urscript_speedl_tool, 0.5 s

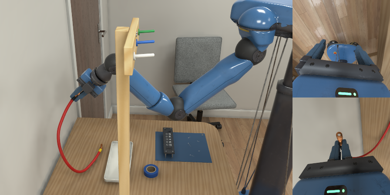R -259 528 974, -71 68 17, 68 73 -9, 11. L 497 840 542, 0 100 -1, -86 0 52, 94. Base. Camera 841, 1 48 88, 100 -3 0

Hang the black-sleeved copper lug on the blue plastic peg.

speedl(in_tool([-0.032, -0.112, -0.191, 0.47, 0.17, -0.47]), a=5) # right
rq_move(255) # right
speedl(in_tool([0.000, 0.000, 0.000, 0.00, 0.00, 0.00]), a=5) # left
rq_move(0) # left
set_base([0.000, 0.000, 0.000])
